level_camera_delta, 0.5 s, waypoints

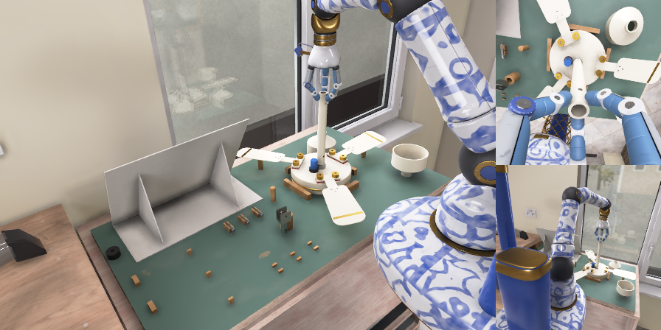R 189 410 1038, 0 100 1, 97 -1 25, 19, tips 0 -17 145, 15 9 145, -15 8 146. Base. Camera 733, -4 52 85, 100 8 0

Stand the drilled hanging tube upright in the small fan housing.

R501505500500499500485t500512494i484489490m518492490 B500500500
